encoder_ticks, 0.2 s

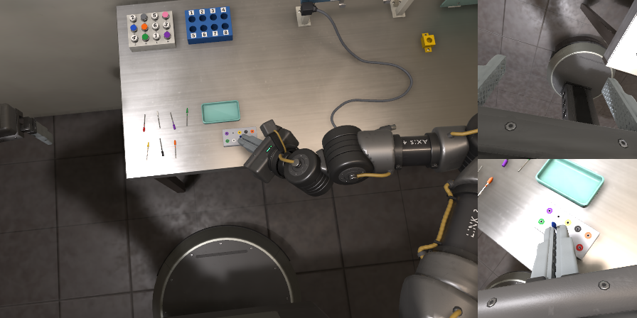R joints 72 42 -102 131 -29 -47 100, 459 -99 865, 50 50 -71, 71 -70 0, 1. L joints 127 42 -127 114 -71 24 161, 465 331 1023, -7 -1 -100, 8 -100 0, 110. Torso joints 719. Camera 271 -53 1744, 17 -3 -99, -11 -99 1
2868,2529,887,3535,1714,1508,3190,1,3496,2530,598,3347,1240,2322,3874,110,719

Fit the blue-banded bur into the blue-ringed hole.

2862,2529,888,3532,1720,1508,3181,3,3496,2529,598,3347,1240,2322,3875,110,719
